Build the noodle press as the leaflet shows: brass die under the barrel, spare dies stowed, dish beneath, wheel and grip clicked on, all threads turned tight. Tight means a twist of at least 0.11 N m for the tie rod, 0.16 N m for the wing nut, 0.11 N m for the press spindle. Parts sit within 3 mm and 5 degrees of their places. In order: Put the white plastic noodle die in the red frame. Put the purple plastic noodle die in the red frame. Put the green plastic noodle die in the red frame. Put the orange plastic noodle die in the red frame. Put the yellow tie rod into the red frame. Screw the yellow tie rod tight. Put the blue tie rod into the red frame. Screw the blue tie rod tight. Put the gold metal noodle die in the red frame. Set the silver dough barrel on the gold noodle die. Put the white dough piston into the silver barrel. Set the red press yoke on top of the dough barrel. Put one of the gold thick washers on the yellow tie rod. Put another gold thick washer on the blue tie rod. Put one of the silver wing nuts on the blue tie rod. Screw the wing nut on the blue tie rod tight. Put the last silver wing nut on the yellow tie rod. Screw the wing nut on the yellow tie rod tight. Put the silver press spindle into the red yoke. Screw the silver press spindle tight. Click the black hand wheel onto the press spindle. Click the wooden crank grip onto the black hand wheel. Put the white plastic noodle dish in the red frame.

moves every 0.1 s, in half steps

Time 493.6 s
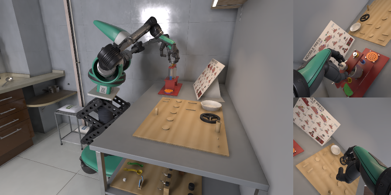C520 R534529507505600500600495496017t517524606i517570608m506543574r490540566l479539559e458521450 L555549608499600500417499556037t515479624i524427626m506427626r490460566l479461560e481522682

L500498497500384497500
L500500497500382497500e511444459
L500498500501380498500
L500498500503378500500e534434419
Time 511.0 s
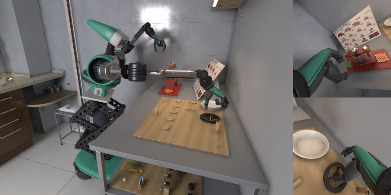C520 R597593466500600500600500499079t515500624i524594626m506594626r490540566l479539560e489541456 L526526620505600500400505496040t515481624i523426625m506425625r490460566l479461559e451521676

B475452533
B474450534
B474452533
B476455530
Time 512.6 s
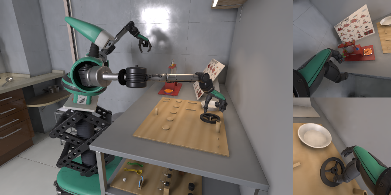C520 R594596461500600500599500517079t515500624i524594626m506594626r490540566l479539560e490542434 L496526601505600501403505478040t515481624i523426625m506425625r490460566l479461559e413521643

R504540498
R500540500
R500534500
R498520499
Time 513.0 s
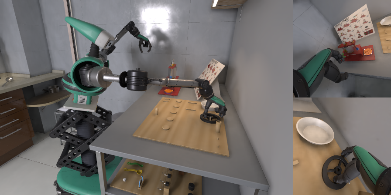C520 R595604461500600500598500518079t515500624i524594626m506594626r490540566l479539560e490546434 L497526601505600501403505478040t515481624i523426625m506425625r490460566l479461559e413521643

R500506500
hold
Rt500504500i500498500m500498500
Rt500510500i500492500m500492500
Rt500502500i500499500m500497500
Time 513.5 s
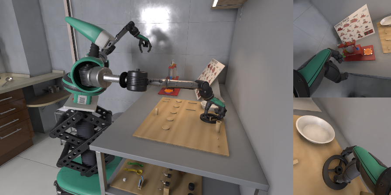C520 R595605461500600500598500517072t515504624i524590626m506591626r490540566l479539560e490546435 L497526601505600501403505478040t515481624i523426625m506425625r490460566l479461559e413521643

Rt500508500i500497500m500497499r500500499l500500499
Rt500503500m500498500r499500500
Rt500505500i500496500m500495500
Rt500500501i500496500m500495500
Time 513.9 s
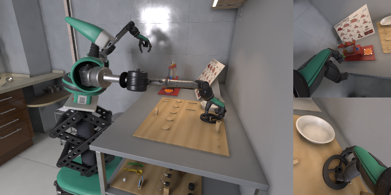C520 R595605461500600500598500517064t515509624i523587626m506587625r490540566l478539559e490546435 L497526601505600501403505478040t515481624i523426625m506425625r490460566l479461559e413521643

Ri500496500m500501500l501500500
Rt500503500i500500499m500499500r501500500
Rt501513499i500497500m500495499r501500498l500500499
Rt501522498i499492500m500490499r500500497l500500497
Rt501524497i499489500m500488498r500500497
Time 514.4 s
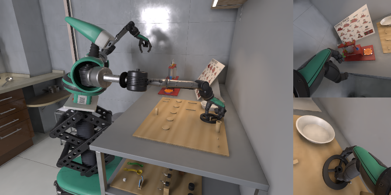C520 R595605461500600500598500517061t515511625i524586625m506586625r490540564l479539558e490546435 L497526601505600501403505478040t515481624i523426625m506425625r490460566l479461559e413521643

Rr500500497l501501497
Rt501523496i499488499m500487498r500500497
Rr500500497l501501498
Rr500500497l500500498
hold
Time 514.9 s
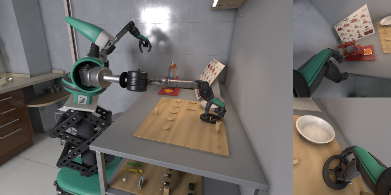C520 R595605461500600500598500517060t515511624i524585625m506586625r490540560l479540554e490546435 L497526601505600501403505478040t515481624i523426625m506425625r490460566l479461559e413521643

R498496499t501519498i499491500m500489499r500501497l500500498
R498482499t501517498i500492500m500490499l500501498
R499462502t501516499m500491499
R496438507t500515499i499493500m500492499r499501499l500501499
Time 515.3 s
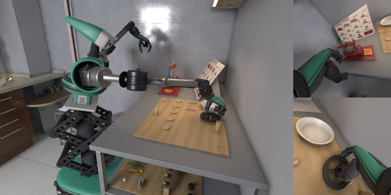C520 R595602461500600500598500517060t515510624i524585625m506586625r490541557l478541552e490545434 L497526601505600501403505478040t515481624i523426625m506425625r490460566l479461559e413521643

R492424519t500514499
R482422543499504502500t501517498i499492499m500491498r500502499
R474428565499506502500t501520497i499491499m500490498
R470430576500508500500t502521497m500489498
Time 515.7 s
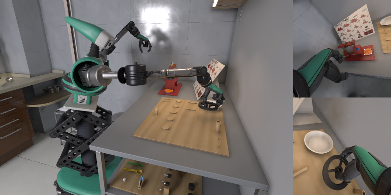C520 R592587469500600500599500515060t515510624i524584625m506585625r490543556l478542551e489538434 L497526601505600501403505478040t515481624i523426625m506425625r490460566l479461559e413521643

R468432578500508500500t501520498m500490499
R468432578500506500500t501518498m500491499e502460520
R468432578500506500500t501517498i500492500e505458528
R468430578502506501500i500493500e504458532
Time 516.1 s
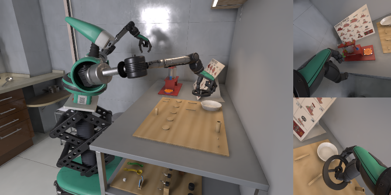C520 R586573485501600500600499510060t515510624i524585625m506585625r490543556l478542551e489530437 L497526601505600501403505478040t515481624i523426625m506425625r490460566l479461559e413521643

R470432576500508503500t501516499m500492499
R470430576499508502500i499493500
R470432576500506500500
R468432578500506500500t501517498i499492500m500491499
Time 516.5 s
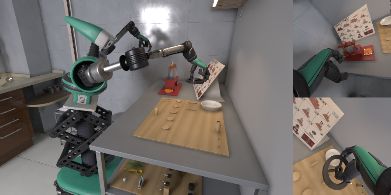C520 R580559501500600500600500505060t515510625i524585625m506586625r490543556l478542551e490522445 L497526601505600501403505478040t515481624i523426625m506425625r490460566l479461559e413521643

R470432576500508500500t501519498i499491500m500490499
R468432578500508500500t501520498
R470430576500506500500m500490498
R468430578500506500500
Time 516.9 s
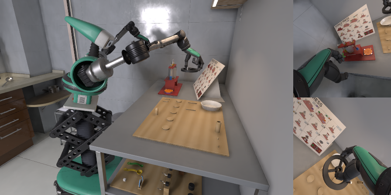C520 R573545517500600500600500499060t515510625i524585626m506586625r490543556l478542551e490515457 L497526601505600501403505478040t515481624i523426625m506425625r490460566l479461559e413521643

R470434574499506502500m500489498
R472440568500506500500
R477450556500506500500
R486470532
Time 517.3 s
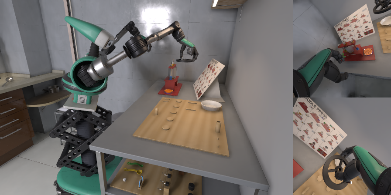C520 R568532531500600500600500495060t515510625i524585626m506585625r490543556l478542551e488510472 L497526601505600501403505478040t515481624i523426625m506425625r490460566l479461559e413521643

hold
hold
hold
R500498500
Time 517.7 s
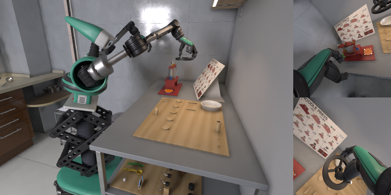C520 R567531532500600500600500494060t515510625i524585626m506585625r490543556l478542551e487510474 L497526601505600501403505478040t515481624i523426625m506425625r490460566l479461559e413521643

hold
B502503505
B506513518
B511526536
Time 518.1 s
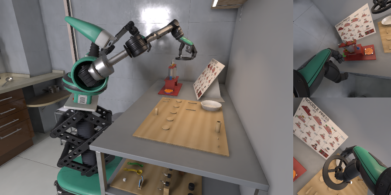C520 R567531536500600501600500496060t515510625i524585626m506585625r490543556l478542551e489510478 L495526603505600502403506476040t515481624i523426625m506425625r490460566l479461559e411521645

B516538551
B518544561
B519546563
B517541557
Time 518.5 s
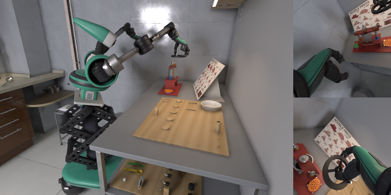C520 R565532585500600500599500513060t515510625i524585626m506585625r490543556l478542551e496510512 L483527639505600502408505461040t515481624i523426625m506425625r490460566l479461559e393521664

B514532544
B508518526
hold
hold
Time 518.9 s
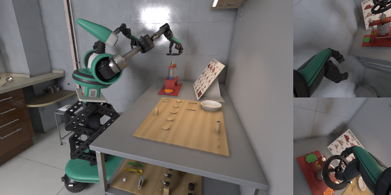C520 R560531609500600499598500521060t515510625i524585626m506585625r490543556l478542551e498510530 L474527656505600502412505453040t515481624i523426625m506425625r490460566l479461559e382521673

hold
hold
hold
hold
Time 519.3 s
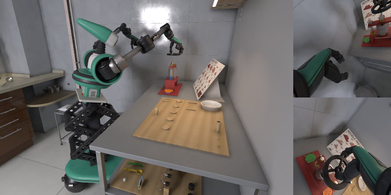C520 R560531607500600500598500521060t515510625i524585626m506585625r490543556l478542551e498510530 L474526655505600503412505453040t515481624i523426625m506425625r490460566l479461559e382521673

hold
hold
hold
hold
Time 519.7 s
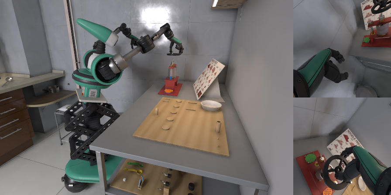C520 R561531607500600500598500521060t515510625i524585626m506585625r490543556l478542551e498510530 L474526654505600503412505453040t515481624i523426625m506425625r490460566l479461559e382521673

R498506506
R498514509
R499520510
R501518508
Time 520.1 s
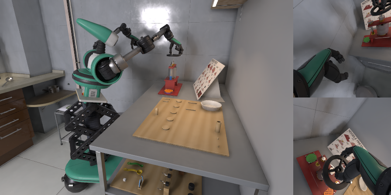C520 R560534609500600500598500521060t515510625i524585626m506585625r490543556l478542551e499511531 L474526655505600503412505453040t515481624i523426625m506425625r490460566l479461559e382521673

hold
R499502502
hold
hold
hold
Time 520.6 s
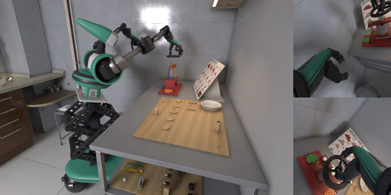C520 R560535609500600500598500521060t515510625i524585626m506585625r490543556l478542551e499511531 L474526655505600503412505453040t515481624i523426625m506425625r490460566l479461559e382521673

hold
R501508496503500503500
R504518493506502502500
R502518494
R500512497
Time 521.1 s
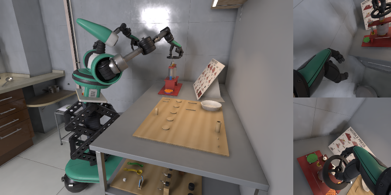C520 R561538608499600502598500520060t515510625i524585626m506585625r490543556l478542551e501512528 L474526655505600503412505453040t515481624i523426625m506425625r490460566l479461559e382521673

R497508500
R500508500
R500510500
R498510499
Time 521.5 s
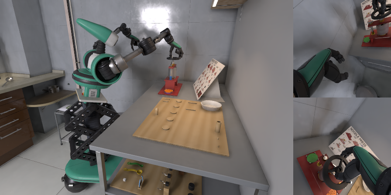C520 R561540609499600502598500520060t515510625i524585626m506585625r490543556l478542551e501513527 L474526655505600503412505453040t515481624i523426625m506425625r490460566l479461559e382521673

hold
hold
R500498500
hold
hold
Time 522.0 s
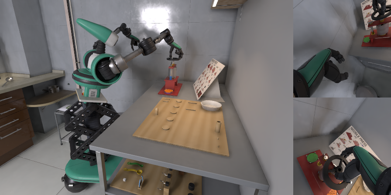C520 R561541609499600502598500520060t515510625i524585626m506585625r490543556l478542551e502513527 L474526655505600503412505453040t515481624i523426625m506425625r490460566l479461559e382521673

R498504499
R498512499
R500516500
R500516500
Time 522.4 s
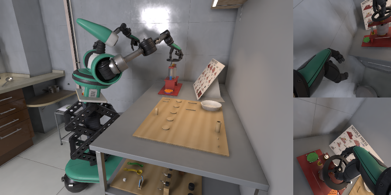C520 R561543609499600502598500520060t515510625i524585626m506585625r490543556l478542551e502514526 L474526655505600503412505453040t515481624i523426625m506425625r490460566l479461559e382521673

hold
hold
hold
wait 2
R500500500t501510500i500495500m500495500
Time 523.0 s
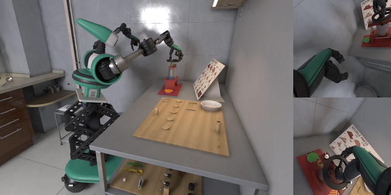C520 R561544608499600502598500520060t515510625i524585626m506585625r490543556l478542551e502514526 L474526655505600503412505453040t515481624i523426625m506425625r490460566l479461559e382521673

Rt500499500i500499500m500499500
Ri500501500m500501500
Rt500499500i500502500m500502500
Rt500499500i500503500m500502500
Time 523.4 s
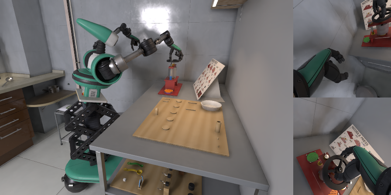C520 R561544608499600502598500520065t515508625i524586626m506587625r490543556l478542551e502514526 L474526655505600503412505453040t515481624i523426625m506425625r490460566l479461559e382521673

Rt500498500i500503500m500503500
Rt500495500i500504500m500504500r500499504l500499503
Rm500502500
Rm500501500r500497504l501498506
Rr500499505
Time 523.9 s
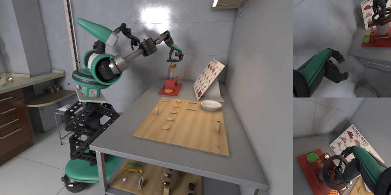C520 R561544608499600502598500520073t515503625i524591626m506591625r490541560l478540555e502514526 L474526655505600503412505453040t515481624i523426625m506425625r490460566l479461559e382521673

Rr500499505l500500503
Rr500501503l500500502
R500490500r500500502
R500478500
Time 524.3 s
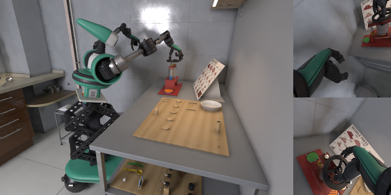C520 R561544608499600502598500520073t515502625i524591626m506591625r490541565l479539559e502514526 L474526655505600503412505453040t515481624i523426625m506425625r490460566l479461559e382521673

R494472498t500504500i500496500m500495500l500500501
R487478497498500499500t500510500i500490500m500489500
R478486495t500511500i500489500m500488500
R475494495496500499500t500510500i500489500m500488500
